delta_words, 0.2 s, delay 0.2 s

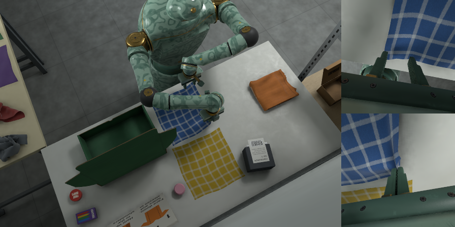R 138 1371 514, 1 100 -2, 89 0 45, 1. L 37 1375 716, 1 100 0, -89 1 -45, 44. Base. Camera 2210, -4 93 37, 100 5 0

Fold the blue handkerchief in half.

R right 0 tipaway 0 close 1 L right 4 down 12 near 4 tipaway 0 close 1 B500500500
